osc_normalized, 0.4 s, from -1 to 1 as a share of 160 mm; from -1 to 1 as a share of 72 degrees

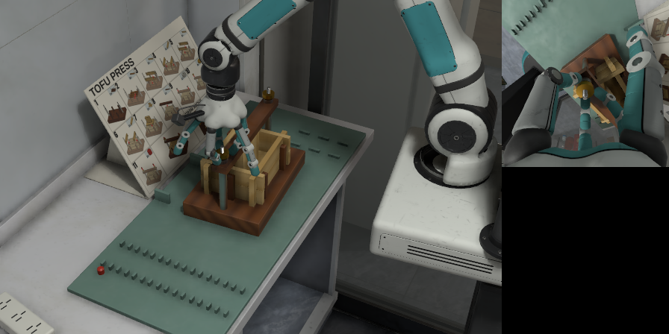R 534 8 972, 0 0 -100, -5 -100 0, 31, tips 0 -24 146, 91 -30 145, 14 19 146, -14 19 146, -89 -29 145. Base. Camera 10 1234 1960, 28 -74 -61, -94 -35 0

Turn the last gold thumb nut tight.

[-0.001, 0.000, 0.001, -0.002, 0.001, 0.617, 0.59, 0.000, -0.007, 0.000, 0.114, -0.035, -0.076, 0.000, 0.000, 0.000, 0.000, 0.000, 0.000, -0.107, -0.035, -0.066, 0.000, 0.000, 0.000]
